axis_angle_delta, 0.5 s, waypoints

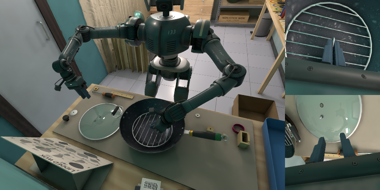R 531 -322 166, 0 33 -94, 0 -94 -33, 34. L 528 83 63, -2 -59 -81, -100 0 3, 3. Base. Camera 951 280 748, -63 -35 -69, -39 91 -10

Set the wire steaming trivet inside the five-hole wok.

right position: 0.0 0.0 0.0
left position: 0.0 0.1 -0.7; rotation: -0.11 -0.82 0.55 0.4; gripper: 0.0
base: 0.0 0.0 0.0
